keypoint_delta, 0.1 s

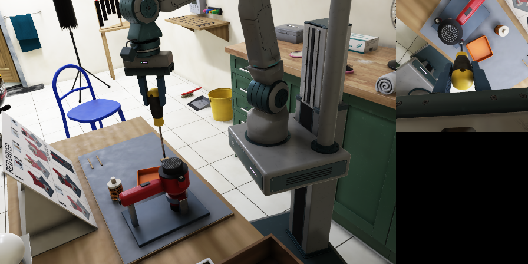R -139 310 756, -1 100 1, -98 -1 21, 32. Base. Camera 647, -4 48 88, 100 9 0

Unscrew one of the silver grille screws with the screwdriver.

R501505502490500502509500498 B500500500
